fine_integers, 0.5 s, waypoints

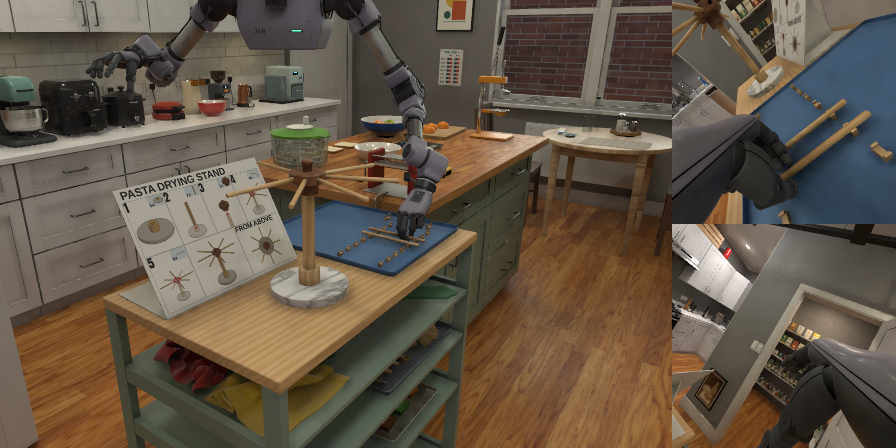R 470 -346 450, 62 9 -78, 79 -9 61, 96, tips 15 -12 123, 26 105 124, 5 106 125, -16 106 122, -40 102 103. L 335 451 24, 0 0 -100, -90 44 0, 20, tips 15 -29 125, 22 -64 126, 5 -64 125, -11 -40 66, -27 -38 60. Base. Camera 1816 537 592, -92 -19 -34, -20 98 0
46981,-34554,45040,19275,18240,7650,9600,1501,-1206,12306,2592,10545,12443,500,10635,12532,-1610,10620,12173,-3973,10203,10318,33496,45100,2432,16668,-26594,21,2019,1454,-2907,12477,2201,-6442,12550,500,-6409,12537,-1130,-4000,6609,-2706,-3767,5958,0,0,0

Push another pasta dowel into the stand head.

46981,-34552,45041,19303,18262,7588,9600,1499,-1201,12307,2592,10539,12445,500,10631,12533,-1610,10615,12175,-3972,10200,10320,33497,45109,2448,16645,-26564,78,0,1455,-3974,12484,2062,-5437,12563,500,-5535,12545,-1142,-3998,6619,-2733,-3761,5966,41,-32,2
